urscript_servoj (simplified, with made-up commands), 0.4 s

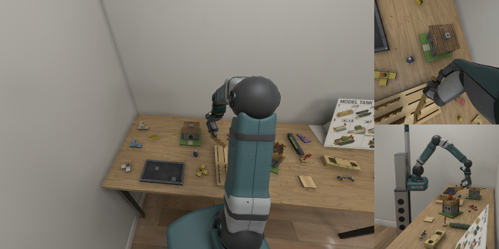R joints 15 27 103 49 -29, 490 -122 930, -58 -14 -80, 78 18 -59, 0, tips 34 35 107, 20 34 105, 6 43 74. Torso joints 598. Base. Camera 19 154 1552, 68 -17 -71, -24 -97 0
servoj([0.2704, 0.4733, 1.8032, 0.8549, -0.5030])
rq_move(255)
set_thumb([0.034, 0.035, 0.107])
set_index([0.020, 0.034, 0.105])
set_middle([0.006, 0.043, 0.074])
set_torso([0.598])
set_base([0.000, 0.000, 0.0000])

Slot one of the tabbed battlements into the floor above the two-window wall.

servoj([0.1187, 0.6327, 1.4841, 1.0032, -0.7148])
set_thumb([0.028, 0.037, 0.106])
set_index([0.019, 0.034, 0.105])
